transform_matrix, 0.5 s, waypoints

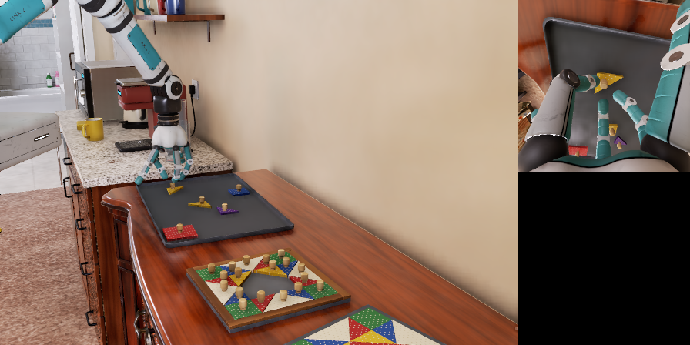R 304 527 50, 0 -1 -100, 97 -22 0, 31, tips 0 -23 146, 113 -37 129, 14 19 147, -14 19 147, -108 -35 134. Camera 875 -911 499, -21 94 -28, 98 21 -1
matrix: 0.224 0.974 0.002 0.304 0.974 -0.224 -0.005 0.527 -0.005 0.003 -1.000 0.050; gripper: 0.031; thumb: 0.000 -0.023 0.146; index: 0.113 -0.037 0.129; middle: 0.014 0.019 0.147; ring: -0.014 0.019 0.147; little: -0.108 -0.035 0.134

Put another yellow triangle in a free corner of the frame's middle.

matrix: 0.227 0.974 0.000 0.304 0.974 -0.227 -0.003 0.527 -0.003 0.001 -1.000 0.033; gripper: 0.022; thumb: 0.000 -0.019 0.146; middle: 0.009 0.013 0.146; ring: -0.011 0.015 0.147; little: -0.113 -0.037 0.129
